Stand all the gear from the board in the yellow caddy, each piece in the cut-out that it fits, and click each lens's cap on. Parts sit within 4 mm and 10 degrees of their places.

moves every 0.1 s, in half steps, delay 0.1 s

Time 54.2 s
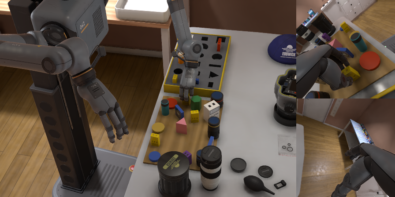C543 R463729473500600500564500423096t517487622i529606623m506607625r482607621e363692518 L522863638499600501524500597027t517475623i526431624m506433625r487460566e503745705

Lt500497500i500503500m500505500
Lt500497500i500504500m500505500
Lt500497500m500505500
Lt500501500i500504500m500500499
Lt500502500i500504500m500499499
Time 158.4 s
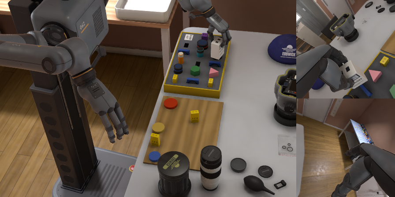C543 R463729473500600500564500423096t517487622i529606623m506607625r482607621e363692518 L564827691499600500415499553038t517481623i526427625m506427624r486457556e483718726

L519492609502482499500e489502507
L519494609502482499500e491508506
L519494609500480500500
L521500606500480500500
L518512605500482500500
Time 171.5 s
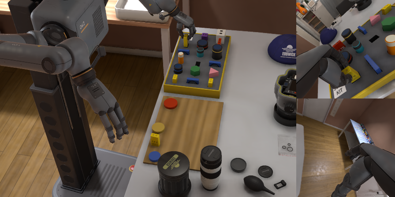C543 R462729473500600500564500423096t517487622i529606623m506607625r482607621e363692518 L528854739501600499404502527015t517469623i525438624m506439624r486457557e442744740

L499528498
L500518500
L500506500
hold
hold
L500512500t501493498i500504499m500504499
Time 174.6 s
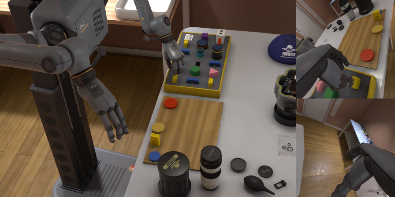C543 R462729473500600500564500423096t517487622i529606623m506607625r482607621e363692518 L509846666501600500446500584033t516478623i526429625m506428625r487460567e460739737

L473506391500532500500
L470506390501532502500
L470506390501532502500
L472506389501532502500
L472506389500532500500
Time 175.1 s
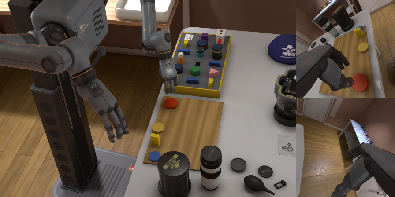C543 R463729473500600500564500423096t517487622i529606623m506607625r482607621e363692518 L500849633500600500475500597033t516478623i526429625m506428625r487460567e481747726

L473504391500532500500
L472504389498532501500
L472506389498530501500
L472506389501530502500
L473504393501532502500
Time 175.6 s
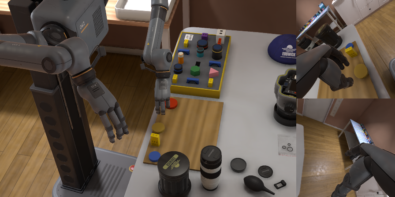C543 R463729473500600500564500423096t517487622i529606623m506607625r482607621e363692518 L493851604500600500505500600033t516478623i526429625m506428625r487460567e500757704

L475506399500530500500e550494381
L476510413500524500500e535494391
L483514436500514500500
L490518463498506501500
L496512485498502501500
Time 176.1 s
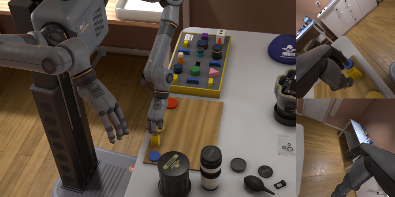C543 R463729472500600500564500423096t517487622i529606623m506607625r482607621e363692518 L487853579499600501528499596033t516478623i526429625m506428625r487460567e511757675

hold
hold
L500500500
L500502500
L500510500
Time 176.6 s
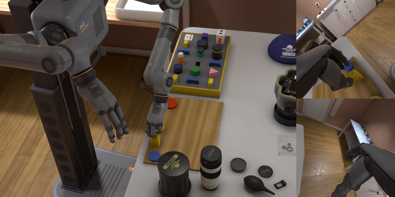C543 R463729473500600500564500423096t517487622i529606623m506607625r482607621e363692518 L486855577499600500529500596033t516478623i526429625m506428625r487460567e511758673

L500520500500502500500
L500530500
L500534500
L500526500
L500516500
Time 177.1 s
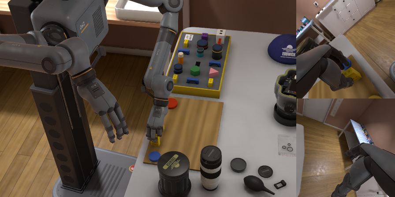C543 R463729473500600500564500423096t517487622i529606623m506607625r482607621e363692518 L486861577499600500530500595033t516478623i526429625m506428625r487460567e509761671

hold
hold
hold
Lt500495500i500505500m500505500
hold
Li500505500m500505500
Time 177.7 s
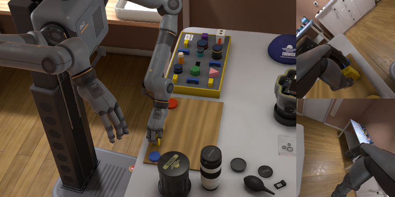C543 R463729473500600500564500423096t517487622i529606623m506607625r482607621e363692518 L486863577499600500530500595031t516477623i526429625m506429625r487460567e509763671

L500500500t500496500i500505500m500506500
Li500505500m500505500
Lt500497500i499505500m500506500
Lt500496500i499505500m500506500
Lt501500500i500501500m500501500
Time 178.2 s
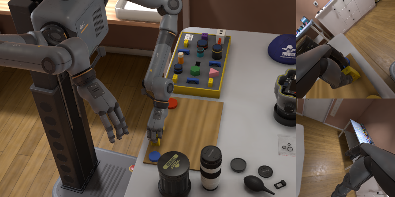C543 R462729473500600500564500423096t517487622i529606623m506607625r482607621e363692518 L486863577499600500530500595018t517472624i525437625m506438625r487460567e509763671

Lt501494498i500503499m500502498r500500499
Lt501487496i500505498m500505497r500500497
Lt501483495i499507497m500507496
Lt501485496m500507497r500500497
L500490500i499508498m500508497r500500497
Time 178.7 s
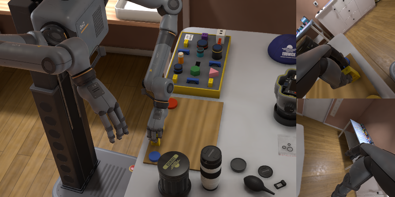C543 R463729473500600500564500423096t517487622i529606623m506607625r482607621e363692518 L486863577499600500530500595015t517470623i525439625m506439624r487460564e509763671

L501472504r500500497
L509460518500494500500r500500497
L518458545500486500500
L529466569500478500500m500507497r500499497
L535476584500470500500
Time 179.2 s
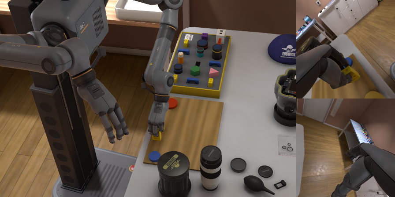C543 R462729472500600500564500423096t517487622i529606623m506607625r482607621e363692518 L488856581499600500525500597015t517470623i525439625m506439625r487459560e510759678

L539482591500464500500
L540484593500464500500r500499498
L540484593500464500500
L542486592500464500500
L541486590500464500500
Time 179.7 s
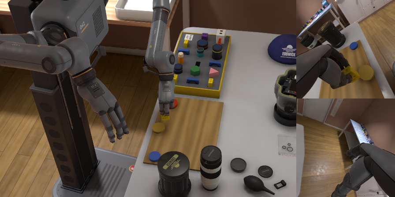C543 R463729473500600500564500423096t517487622i529606623m506607625r482607621e363692518 L498850605499600500494500600015t517470623i525439625m506439625r487458557e498757706

L539486591500464500500e449466566
L539484591502464499500e450462559
L539484591502464499500e448462553
L539484591501464502500
L542486592500464500500
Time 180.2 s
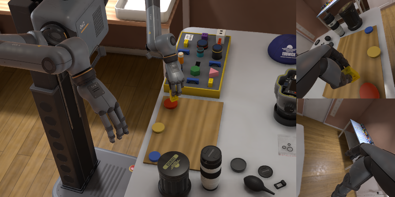C543 R463729473500600500564500423096t517487622i529606623m506607625r482607621e363692518 L509846630499600500461500592015t517470623i525439625m506439625r486458556e484748724

L541486590500464500500
L539486591500464500500
L539486591500464500500
L539488591502464499500
L541490590502464499500
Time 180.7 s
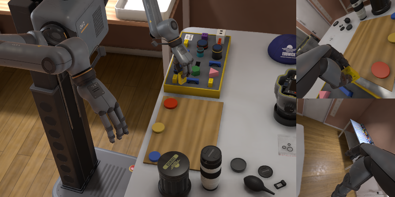C543 R463729473500600500564500423096t517487622i529606623m506607625r482607621e363692518 L520842654499600500433499574015t517470623i525439625m506439625r486458556e471738733

L541492590500464500500
L541494590500464500500
L541494590500464500500
L539498591500464500500
L539508591502464499500
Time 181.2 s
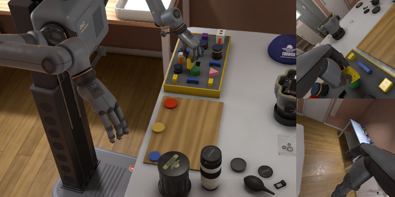C543 R463729473500600500564500423096t517487622i529606623m506607625r482607621e363692518 L530840676499600500414499551015t517470623i525439625m506439625r486458556e464731737

L537524581502468499500e494518502
L530540564500476500500e496540501
Re500498500 L520548542500486500500e494550500
L510542522e495544497
L504528507e497532497
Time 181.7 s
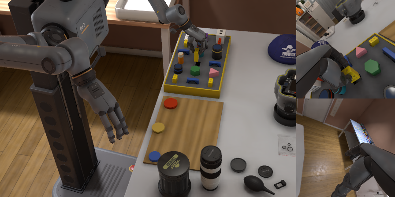C543 R463729473500600500564500423096t517487622i529606623m506607625r482607621e363693518 L540847698498600499403498524015t517470623i525439625m506439625r486458556e461737737

L498514501e498518499
Le500504500
hold
hold
L502504499497502497500
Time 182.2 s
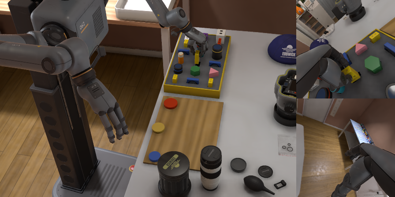C543 R462729473500600500564500423096t517487622i529606623m506607625r482607621e363692518 L540851699498600500403499524015t517470623i525439625m506439625r486458556e461741737

L504510499496504495500
L502512499
L502508499
L499514498
L500520500
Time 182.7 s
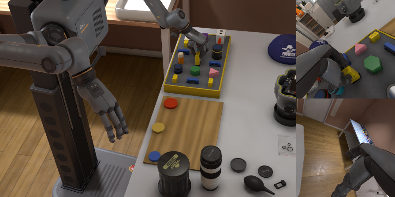C543 R462729473500600500564500423096t517487622i529606623m506607625r482607621e363692518 L541853699501600498403501526015t517470623i525439625m506439625r486458556e459746737

L500526500
L498530501
L500520500
hold
L500500500
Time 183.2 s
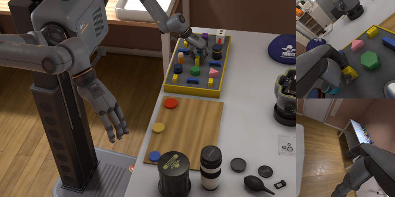C543 R463729473500600500564500423096t517487622i529606623m506607625r482607621e363692518 L540859699501600498403501526015t517470623i525439625m506439625r486458556e458752735

hold
L498502501t501489497i500506498m500505498
L500512500t500496499i500502499m500502499
L500520500t500501500i500499500m500499500
L500516500t500501500i500499500m500499500
Lt500502500i500498500m500498500
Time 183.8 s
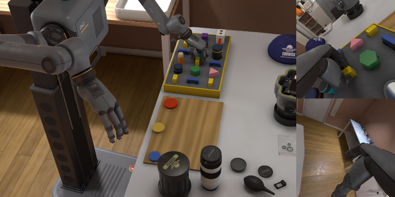C543 R462729473500600500564500423096t517487622i529606623m506607625r482607621e363692518 L540862699501600498403501526017t516471623i525438625m506438625r486458556e458754735

Lt500502500i500497500m500498500
Lt500506500i501493500m500493500r500501502
L500496500t500510500i501488500m500488500r500501505
L500490500t500508500r500502506
L500474500r500501506
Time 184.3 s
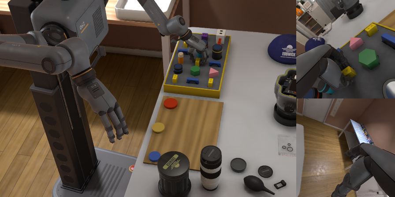C543 R462729473500600500564500423096t517487622i529606623m506607625r482607621e363692518 L540862699501600498403501526030t516477623i526431625m506431625r487459558e458755734

L496460495r500501505
L488456470500502500500r500500504
L478458442500504500500e512456507
L468474420500506500500i500501500e518478499
L462490405500506500500
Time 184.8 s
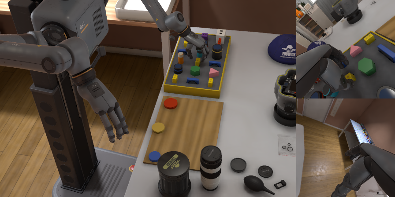C543 R462729473500600500564500423096t517487622i529606623m506607625r482607621e363692518 L538853692501600498404501527041t516482623i526424625m506425625r487460566e459746737

L460502397500508500500t501499500
L458506398501508502500
L458508399501508502500
L460508399500508500500
L460510397500508500500e512556476
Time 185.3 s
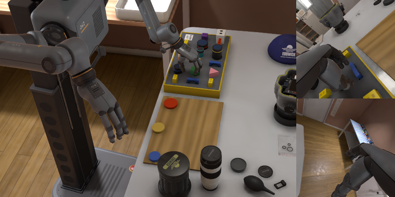C543 R463729473500600500564500423096t517487622i529606623m506607625r482607621e363692518 L527852666500600499406501533040t517481623i526425625m506425625r487460566e462752734

L460510399500508500500e514558469
L460512399500508500500e511564464
L460512397500508500500e509568458
L460510397501508502500e510568452
L460510399501508502500e508566446
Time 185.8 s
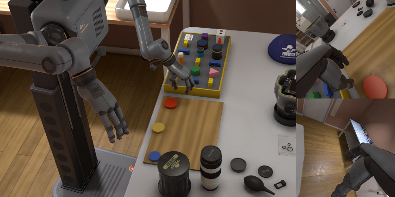C543 R463729473500600500564500423096t517487622i529606623m506607625r482607621e363692518 L516856638501600499408501540040t517481623i526425625m506425625r487460566e465769725

L458512399500506500500e507564440
L458512399500506500500e507560436
L460510399500508500500
L460510399500508500500
L460510399500508500500
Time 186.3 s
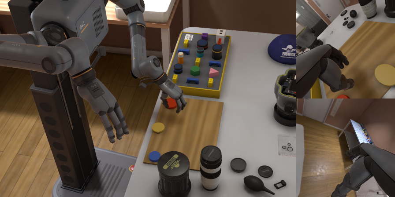C543 R463729473500600500564500423096t517487622i529606623m506607625r482607621e363692518 L505858611500600500411500546040t517481623i526425625m506425625r487460566e467786708

L460512399499508502500e507540417
L460512399501508502500e508534415
L458510399500508500500e501530413
L458510398500508500500e496526410
L461510401500506500500e494520410
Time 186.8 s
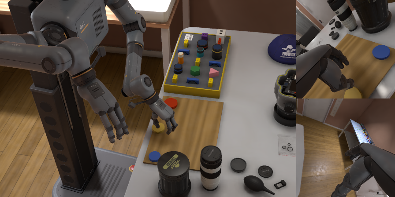C543 R463729473500600500564500423096t517487622i529606623m506607625r482607621e363692518 L494862583499600500415499553040t517481623i526425625m506425625r487460566e468797685

L465510408498506501500e494512417
L468514422498506501500e493506427
L477518444
L485520467500502500500
L494514487
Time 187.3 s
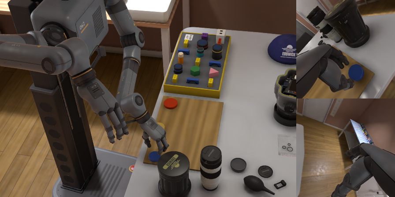C543 R462729473500600500564500423096t517487622i529606623m506607625r482607621e363692518 L486865562499600500418499557040t517481623i526425625m506425625r487460566e466800664

hold
L500500500
hold
L500500500t500503500i500497500m500498500
L500504500t500508500i501491500m500492500
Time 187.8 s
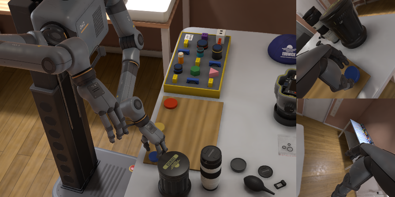C543 R463729473500600500564500423096t517487622i529606623m506607625r482607621e363692518 L485867559499600500418499557040t517481623i526425625m506425625r487460566e465800662

L500508500498500499500t500510500i501490500m500490500
L500510500
L502512499498500499500
L501516498499500498500
L500520500
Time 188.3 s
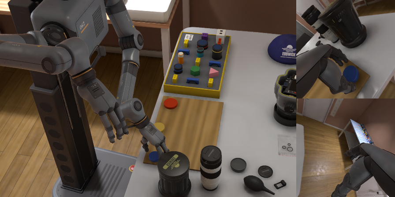C543 R463729473500600500564500423096t517487622i529606623m506607625r482607621e363692518 L485870559500600499418501557060t517491623i527415625m506415625r487460566e465800662

L500518500
L500514500
L500508500
hold
hold
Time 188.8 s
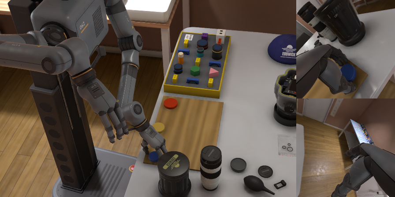C543 R463729473500600500564500423096t517487622i529606623m506607625r482607621e363692518 L485873559501600499418501558060t517492623i527415625m506415625r487460566e464800660

Lt500493500i500504500m500505500
hold
Li500505500m500505500
Lt500495500i500505500m500505500
Li500505500m500505500
Lt500496500i500505500m500505500
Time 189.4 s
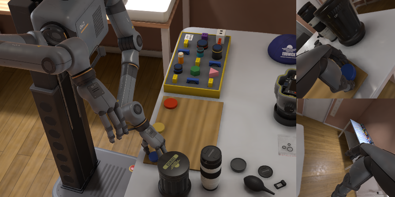C543 R462729473500600500564500423096t517487622i529606623m506607625r482607621e363692518 L485873559501600499418501558049t517486623i527420625m506420625r487460566e464800660

Lt500501500i499505500m500501500
Lt500499500i500501500m500501500
Lt500494500i500502500m500503499r500500499
Lt501489499i500503499m500505498r500500497
L501490502t501488499i500504499
L502470506t501488499i500506499m500506499r500500497
